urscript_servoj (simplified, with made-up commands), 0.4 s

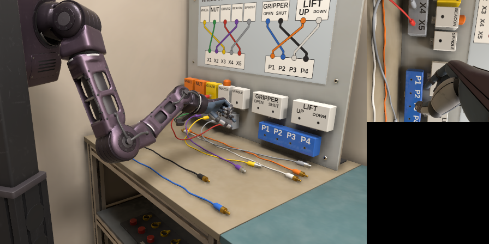R joints -13 19 31 116 -16 -53 -15, 361 -521 116, 1 -80 -59, 96 -17 24, 17, tips 13 19 104, 12 60 105, 5 36 62, -8 34 55, -18 33 50. Torso joints 759. Base. Camera -652 -627 408, 93 25 -28, 26 -97 1
servoj([-0.2277, 0.3374, 0.5425, 2.0234, -0.2774, -0.9222, -0.2543])
rq_move(202)
set_thumb([0.013, 0.019, 0.104])
set_index([0.012, 0.060, 0.105])
set_middle([0.005, 0.036, 0.062])
set_ring([-0.008, 0.034, 0.055])
set_little([-0.018, 0.033, 0.050])
set_torso([0.759])
set_base([0.000, 0.000, 0.0000])

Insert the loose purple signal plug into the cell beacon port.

servoj([-0.0910, 0.2037, 0.6581, 1.8997, -0.5863, -1.1850, -0.1650])
rq_move(201)
set_thumb([0.012, 0.018, 0.104])
set_index([0.012, 0.059, 0.105])
set_little([-0.017, 0.033, 0.049])
set_base([0.000, 0.000, -0.0002])
